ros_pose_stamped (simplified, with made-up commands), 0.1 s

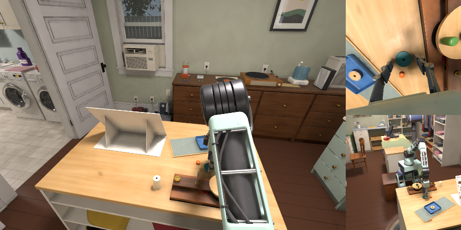R 580 -90 43, 0 0 -100, -98 21 0, 74. Base. Camera 10 131 685, 85 -4 -52, -4 -100 0
pose: {position: {x: 0.5798, y: -0.0897, z: 0.0434}, orientation: {x: 0.629, y: -0.778, z: 0.000, w: 0.000}}
gripper: {position: 0.0740}
base: {forward: 0.0000, left: 0.0000, turn_left: 0.000}

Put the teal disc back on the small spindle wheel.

pose: {position: {x: 0.5798, y: -0.0892, z: 0.0404}, orientation: {x: 0.629, y: -0.777, z: 0.000, w: 0.000}}
